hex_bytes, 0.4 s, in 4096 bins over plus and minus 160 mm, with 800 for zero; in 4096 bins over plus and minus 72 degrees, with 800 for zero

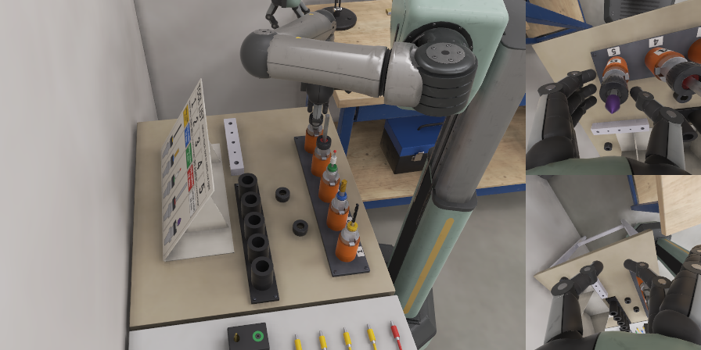R 75 817 1358, 0 100 -1, 99 0 -16, 30, tips 0 -24 145, 23 103 129, 0 23 147, -23 99 133. L 168 950 1092, 2 100 6, -15 6 -99, 50, tips 0 35 145, 23 -33 147, 0 -33 146, -23 -33 147. Base. Camera 1951, 1 74 67, 100 -1 0

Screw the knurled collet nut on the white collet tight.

800800800800800800C3F8008008008008008008008008008008008008038167FC7FE7E46DDD1780075C8018008A280180080C8028008A3801800800800
